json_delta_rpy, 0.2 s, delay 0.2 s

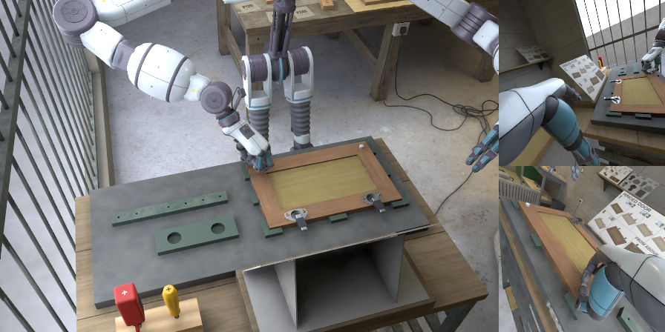R 477 -249 59, 5 4 -100, 85 53 7, 0, tips 24 43 133, 27 72 135, 9 55 81. L 712 318 192, -4 -42 -91, -55 76 -33, 119, tips 21 14 152, 30 -130 154, 6 -130 154. Base. Camera 1407 -522 1078, -67 18 -72, 26 96 0

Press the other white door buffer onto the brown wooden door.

{"right": {"position": {"x": -0.4, "y": 0.7, "z": -1.2}, "rotation": {"roll": -0.6, "pitch": 1.4, "yaw": 0.0}, "index": {"index_x": -0.6, "index_y": 1.1, "index_z": 0.0}}}
